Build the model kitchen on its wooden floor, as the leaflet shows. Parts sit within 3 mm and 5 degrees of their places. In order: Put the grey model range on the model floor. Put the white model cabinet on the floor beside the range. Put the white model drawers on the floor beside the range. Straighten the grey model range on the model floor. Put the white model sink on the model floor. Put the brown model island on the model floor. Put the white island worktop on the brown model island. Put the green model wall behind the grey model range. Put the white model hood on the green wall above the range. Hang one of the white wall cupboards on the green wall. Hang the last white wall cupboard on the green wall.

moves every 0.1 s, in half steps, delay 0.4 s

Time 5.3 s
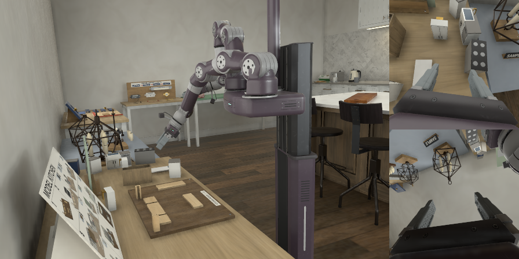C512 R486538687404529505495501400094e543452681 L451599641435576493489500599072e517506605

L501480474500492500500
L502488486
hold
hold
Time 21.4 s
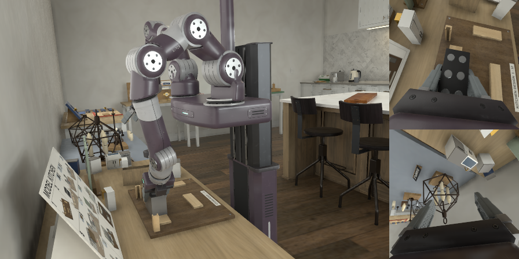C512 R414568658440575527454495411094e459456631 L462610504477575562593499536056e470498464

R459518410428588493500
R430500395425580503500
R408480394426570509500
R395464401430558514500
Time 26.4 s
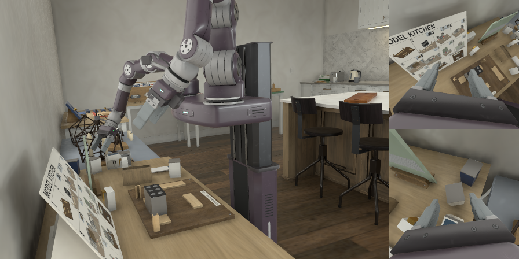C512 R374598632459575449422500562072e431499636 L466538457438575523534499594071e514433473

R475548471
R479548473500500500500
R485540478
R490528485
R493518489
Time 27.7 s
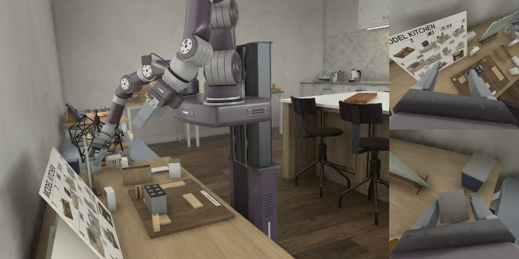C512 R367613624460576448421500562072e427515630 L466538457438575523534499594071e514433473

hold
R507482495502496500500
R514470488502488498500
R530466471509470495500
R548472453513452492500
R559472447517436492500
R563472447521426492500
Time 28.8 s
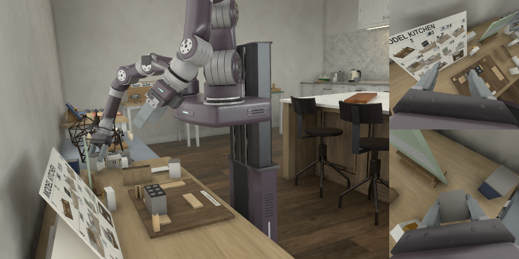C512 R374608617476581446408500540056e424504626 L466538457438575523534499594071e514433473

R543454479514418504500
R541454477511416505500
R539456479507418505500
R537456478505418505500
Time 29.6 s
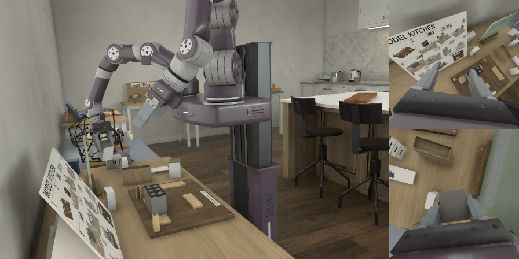C512 R395591604525594475431500428056e420480607 L466538457438575523534499594071e514433473

R514486471501418494500
R510492471501420494500
R505496472503422492500
R501498474505426493500
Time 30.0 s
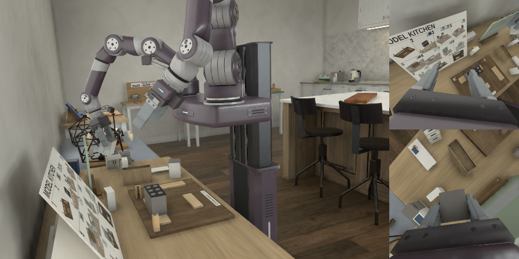C512 R401584599535594494484500401056e421472597 L466538457438575523534499594071e514433473

R501500478505436493500
R500500482502448496500
R501500488502462498500
R501500494500476498500
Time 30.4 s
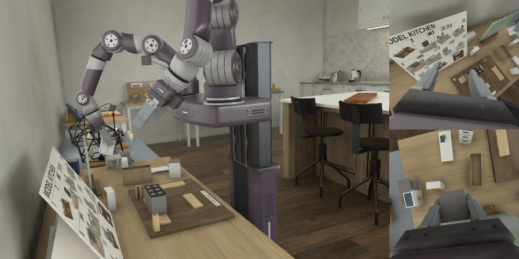C512 R403582593535592517542500409056e421470585 L466538457438575523534499594071e514433473

R500500498500488500500
hold
R502498500500500500500
R502498500
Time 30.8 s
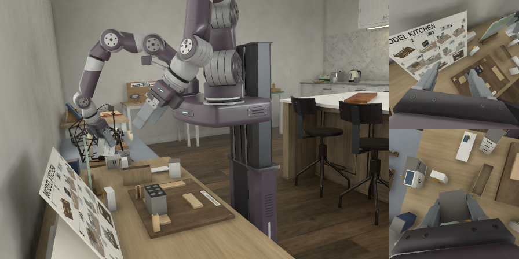C512 R403582589529590532574500432056e422470576 L466538457438575523534499594071e514433473

hold
hold
hold
R502498502
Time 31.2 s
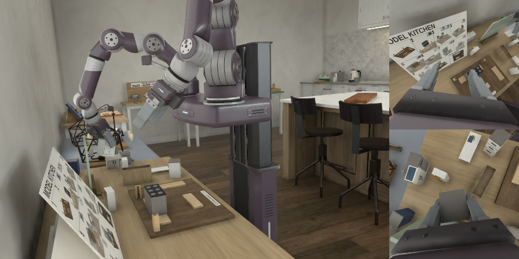C512 R403583589528590534577500437056e422471575 L466538457438575523534499594071e514433473

R502500502
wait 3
B499502500
B495508500
R504496500 B489517500
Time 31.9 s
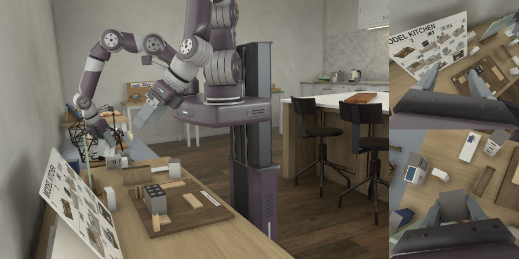C512 R403583589528590534577500436056e422471575 L466538457438575523534499594071e514433473

B483526500
B478534500
B473541501
B469547501
B465552501
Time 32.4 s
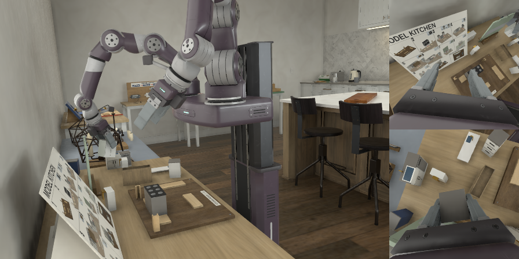C512 R405583587528590533577499436056e425471573 L468538455438575523534499594071e518433471

B463556500
B462558500
B462559500
B463558501
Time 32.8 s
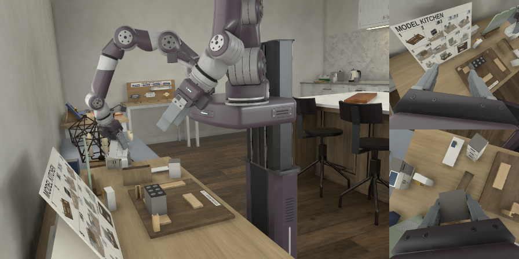C512 R419583577528590534577500437056e441470561 L483538445438575523533499594071e534433459

B464556501
B466551501
B469547500
B474540500
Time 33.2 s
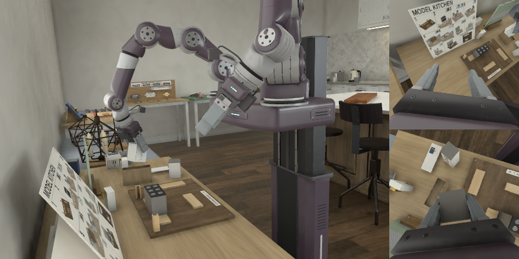C512 R445583558528590534577500437056e464471544 L509538426438575523533499594071e557433442

B479533500
B483525500
B489516500
B495507500
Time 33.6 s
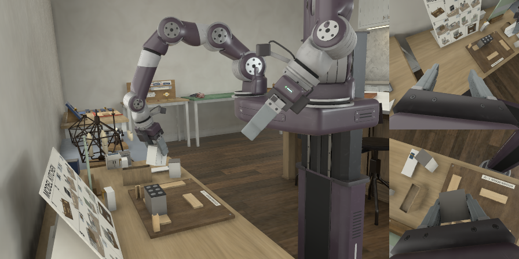C512 R464583543528590534578500437056e485471528 L528538411438575523533499594071e578433426

hold
hold
hold
hold
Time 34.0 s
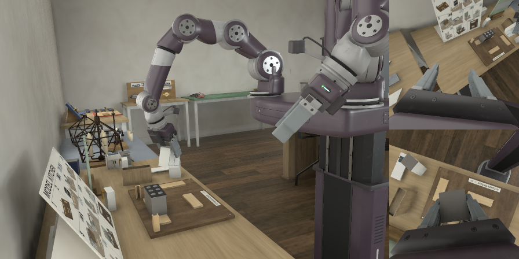C512 R477582534527590534577500437056e496471521 L541538402438575523533499594071e589433419

hold
hold
hold
hold
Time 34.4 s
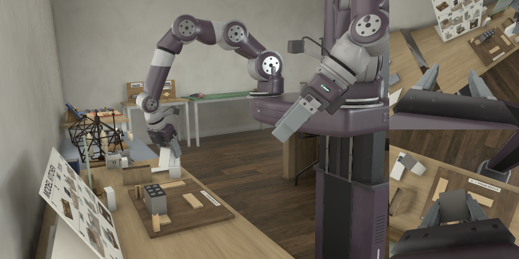C512 R477583534528590534577500437056e497471520 L541538402438575523533499594071e589433418

R494494503502492498500
R485490504504480498500
R473484505506466497500
R463478504509454495500
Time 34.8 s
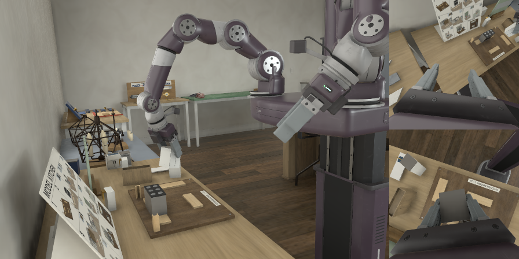C512 R477583534528590534577500437056e497471520 L541538402438575523533499594071e589433418

R449472504513442494500
R441470505517434496500
R438474496520428498500
R442488483520428500500
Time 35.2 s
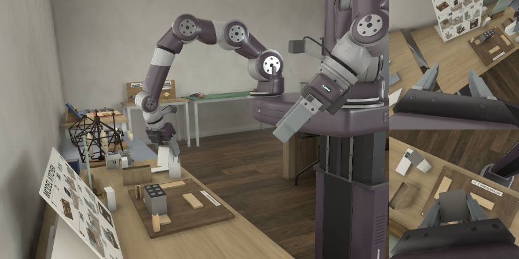C512 R474581535524589540585500448056e497471519 L541538402438575523533499594071e589433418

R458524467518434502500
R473560458514444504500
R484590466508462503500
R492600479504480502500
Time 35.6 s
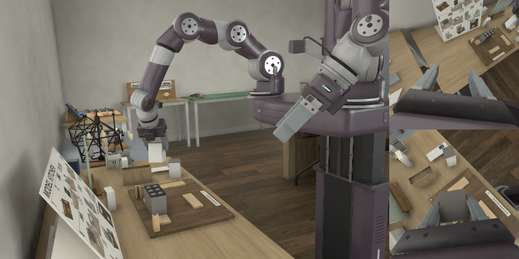C512 R462576535505583556600500491056e498471513 L541538402438575523533499594071e589433418

R499594490502490502500
R500576496
R502554498498498500500
R504534500498498500500
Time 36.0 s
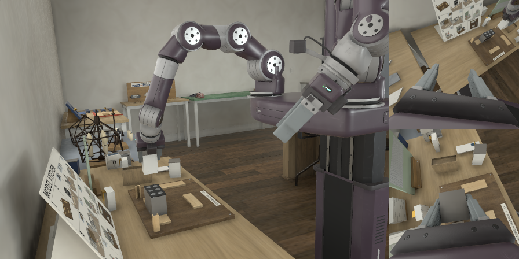C512 R455586528481576562595500530056e497481504 L541538402438575523533499594071e589433418

R502516500
hold
hold
hold
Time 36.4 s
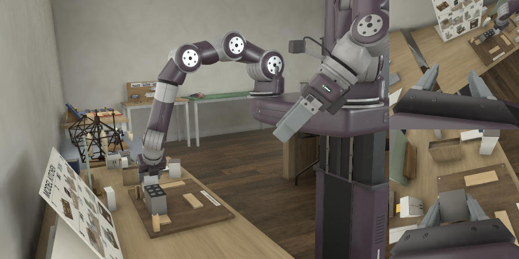C512 R454602527478575562594500534056e495496502 L541538402438575523533499594071e589433418

R502498498
R501500494
R501502492
R501504490
R501504490
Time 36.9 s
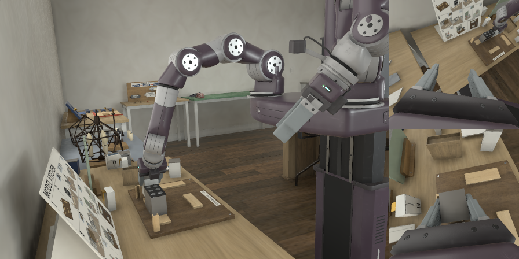C512 R455605526477576562594500535056e495498502 L541538402438575523533499594071e589433418

R499504490
R499504490498498502500
R501506494
R502508498
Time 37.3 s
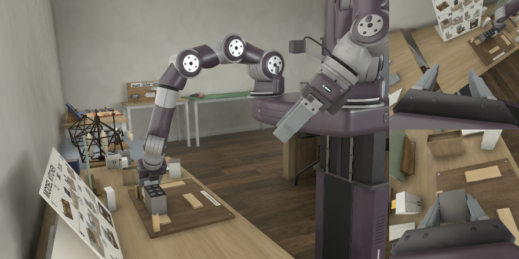C512 R455606524478575562594500535056e495499501 L541538402438575523533499594071e589433418

R502508500
R502510500
R502510500
R502510500
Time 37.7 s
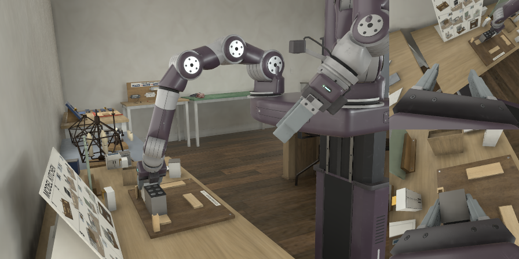C512 R454608523477576561593500535056e496500500 L541538402438575523533499594071e589433418

R502508500500500500500
hold
hold
hold
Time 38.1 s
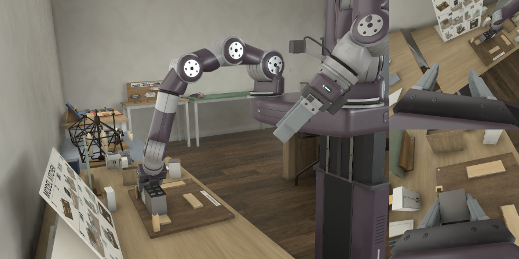C512 R454610522477576561594500535056e496503500 L541538402438575523533499594071e589433418

R502498500
hold
hold
hold
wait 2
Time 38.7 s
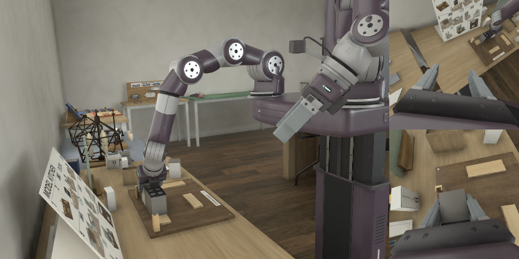C512 R454611522477576561594500535056e496504500 L541538402438575523533499594071e589433418

hold
hold
R502498500500500500515
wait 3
R502496500
R505486495
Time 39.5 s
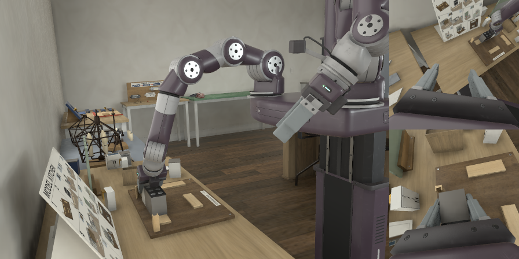C512 R454611522477575561594500535070e496504500 L541538402438575523533499594071e589433418

R506472487
R508454485
R508444497500502500500
R506448535502506500500
R507460577504512500500
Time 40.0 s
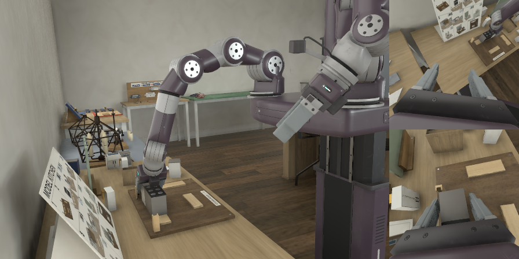C512 R455610522477576561594500535071e496503499 L541538402438575523533499594071e589433418

R519482607504516500500
R534498621504518500500
R539504626504518500500
R537504627504520500500
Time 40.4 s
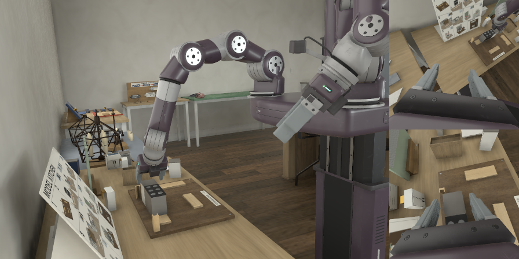C512 R456600522477575562594500534071e497493499 L541538402438575523533499594071e589433418

R537504627504520500500
R539504626504520500500
R538504619504518500500
R535504611504516502500
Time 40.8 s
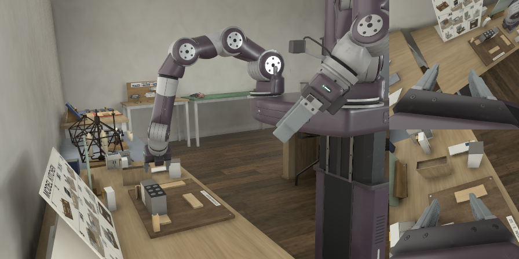C512 R461598546485574566597500523071e494490514 L541538402438575523533499594071e589433418

R531504596504514502500
R525502578502512500500
R518500553502508500500
R510500533502506500500
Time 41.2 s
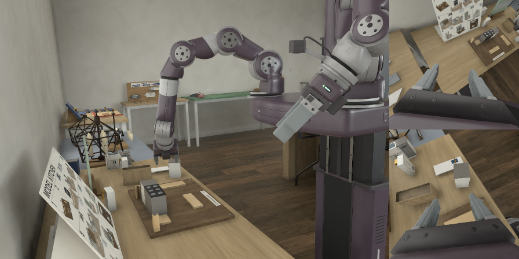C512 R468599572494572569600500509071e493490532 L541538402438575523533499594071e589433418

R506498515
R503498504
R502498500
hold
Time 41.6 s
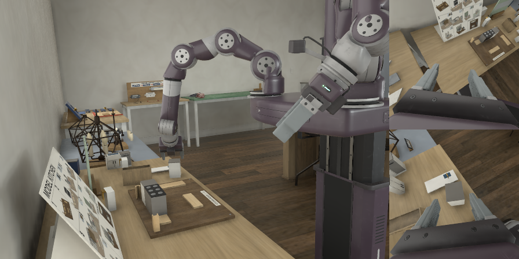C512 R473600587500572570600500501071e494492544 L541538402438575523533499594071e589433418

R502500502
R501510510502498500500
R498524518
R499538526
R500544532
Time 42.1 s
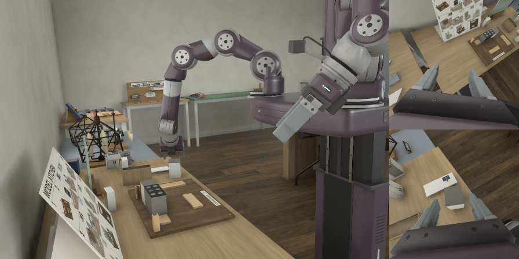C512 R474600590501571570600500499071e494492545 L541538402438575523533499594071e589433418

R500540530
R501532524
R502524518
R503516512
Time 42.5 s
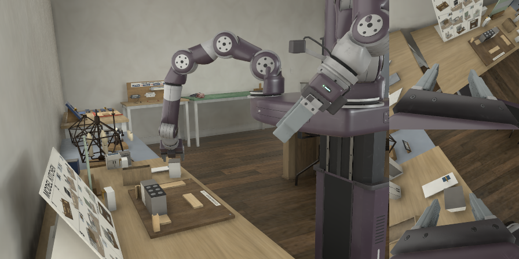C512 R474605594500571571600500500071e494497548 L541538402438575523533499594071e589433418

hold
hold
hold
R502498500502500500475
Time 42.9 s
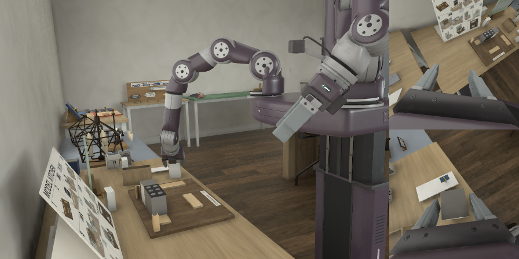C512 R474613599500571571600500499071e495505552 L541538402438575523533499594071e589433418

R502498500
R502498498500500500500
hold
R502498500
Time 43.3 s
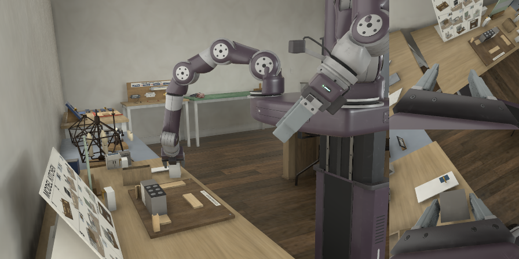C512 R474614600500571571600500500071e495506552 L541538402438575523533499594071e589433418

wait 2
R505482495500504500500
R512468483500510500500
R528462455498528502500
R548468423496546502500
R561472395494562501500
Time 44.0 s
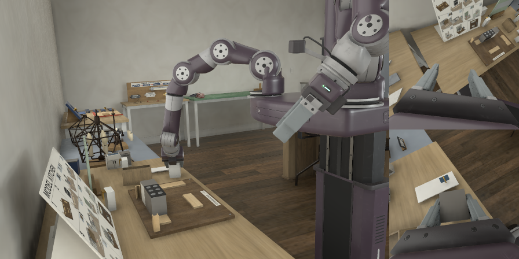C512 R474614600500570571600500500056e495506552 L541538402438575523533499594071e589433418

R569476379494572501500
R572482370494576501500
R573488366492576501500
R571490366492576503500
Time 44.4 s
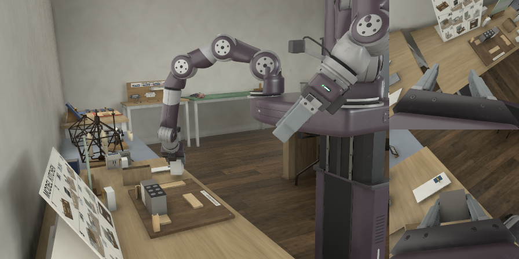C512 R479607591512572569598501481056e493499546 L541538402438575522533499594071e589433418

R569490365494578503500
R569490363496578500500
R569490361498578498500
R565490363498578496500
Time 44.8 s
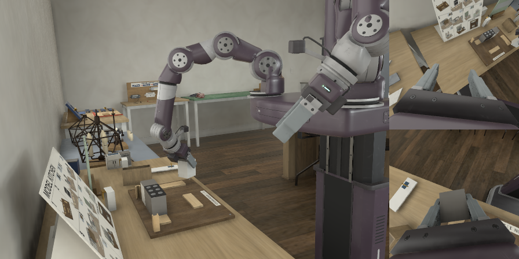C512 R493604565542574552576501435056e491494534 L541538402438575523533499594071e589433418

R565490363499578494500
R563490365497576492500
R558490370495572491500
R548492387495564493500
